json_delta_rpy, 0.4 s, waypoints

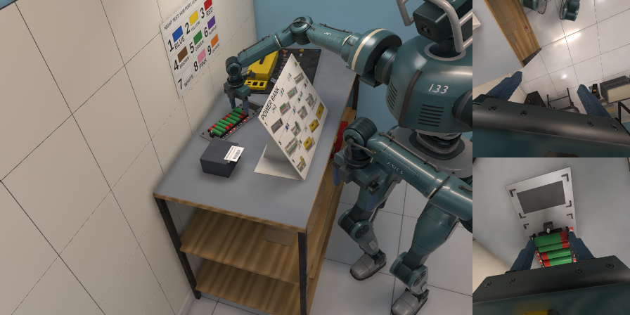R 304 -685 42, 0 0 -100, -25 97 0, 64. L 411 67 223, 0 0 -100, 0 100 0, 110. Base. Camera 973 539 1044, -33 -66 -68, -83 54 -13

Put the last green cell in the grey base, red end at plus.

{"right": {"position": {"x": -0.1, "y": -0.1, "z": -7.4}, "grip": 0.52}, "left": {"position": {"x": 0.0, "y": 0.1, "z": 0.0}}}
